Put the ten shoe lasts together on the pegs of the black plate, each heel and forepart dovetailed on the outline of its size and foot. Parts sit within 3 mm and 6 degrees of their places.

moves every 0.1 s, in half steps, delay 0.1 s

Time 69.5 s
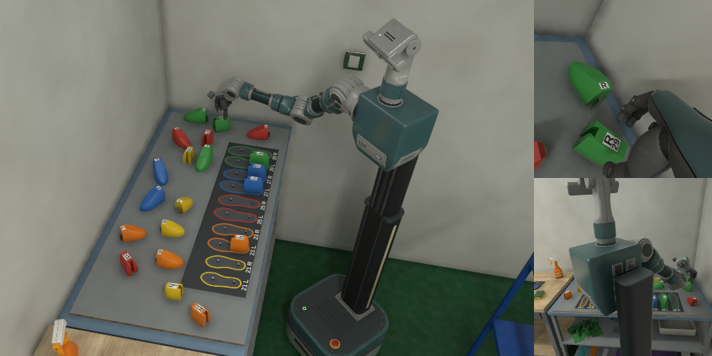C543 R474851739502600500458501591057t515511625i524582626m506582626r490540566l479539559e558799676

hold
hold
hold
hold
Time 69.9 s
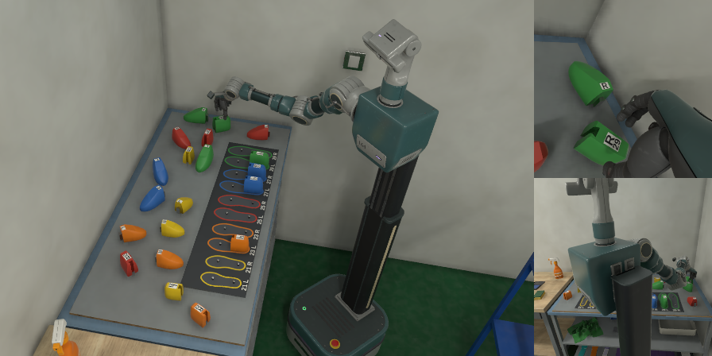C543 R473851738502600501458500591057t515511625i524582626m506582626r490540566l479539559e558799676

hold
hold
hold
hold
R501522503
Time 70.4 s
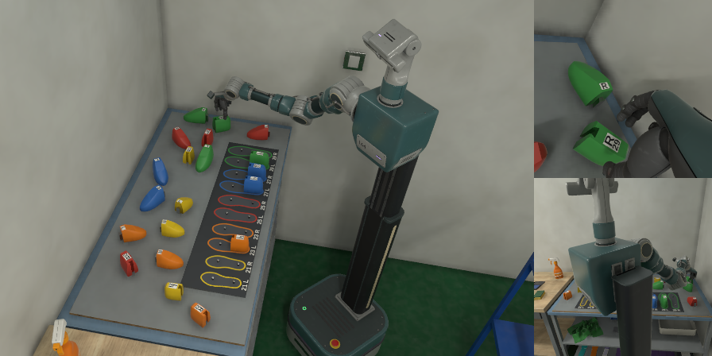C543 R473851739502600500458500591057t515511625i524582626m506582626r490540566l479539559e558799676

R500544506
R501552504
R500546500t500503500i499498500m500497500
R503536497t500508500i499492500m500491500
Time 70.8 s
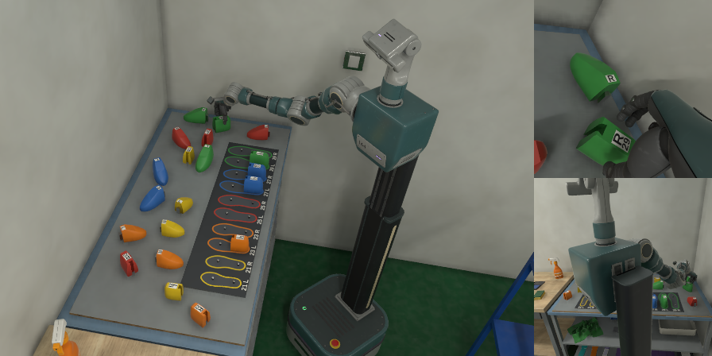C543 R473860740502600500458501591057t515511625i524582626m506582626r490540566l479539559e555798675

R503522497t500512500i500489500m500488500
R503510497t500511500i500488500m500487500
Rt500511500i500493500m500494500
R503500497t501506499i499496499m500498499
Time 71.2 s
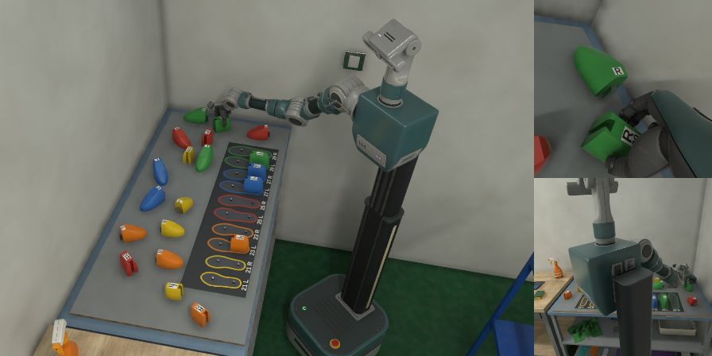C543 R473865740502600501458500591039t515518625i524573626m507571626r490540566l479539559e553799674

Rt502521495i499491497m499492496r500500497l500500498
R503498499t503533489i498484495m499486493
R503484499t504535488i498482495m499484494r500500497l501500497
R503462499t504536487i498479494m500482493r500500497
R503430499r500500497l501501498
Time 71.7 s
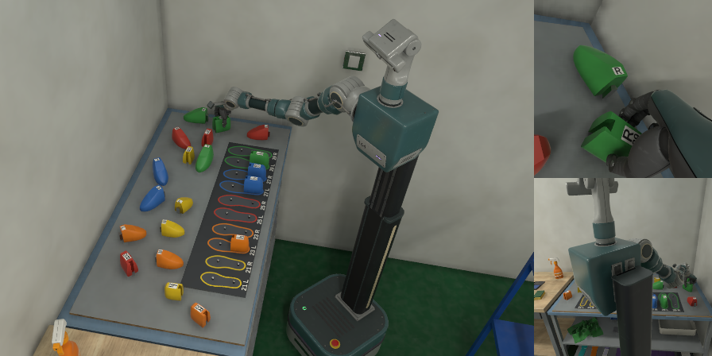C543 R473864740502600500458501591036t515521624i524573625m506571625r490540563l479539557e553799674

R506406496502502501500r500500497l501501498
R522406480500508500500r500500497l500500498
R539424463500514500500l500500498
R558452447500520500500r500501497l500500498
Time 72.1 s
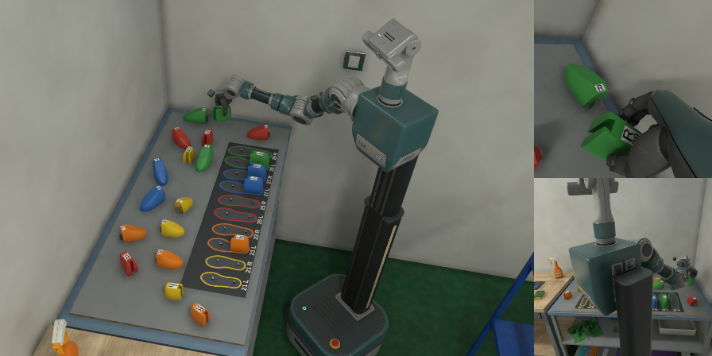C543 R475847739502600501460500592036t515521624i525572625m507571625r490540560l479540554e559799677

R569474438500524500500
R576492432500528500500l500501498e553538472
R574498431498528499500
R576500432499528497500r499501499
